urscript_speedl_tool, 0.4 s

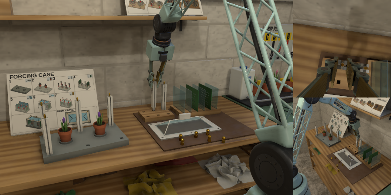R 43 358 1318, -12 94 32, 94 0 34, 21. Camera 550, 0 32 95, 100 -1 0

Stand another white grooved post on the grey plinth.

speedl(in_tool([-0.012, -0.069, -0.138, 0.00, 0.00, 0.00]), a=5)
rq_move(255)
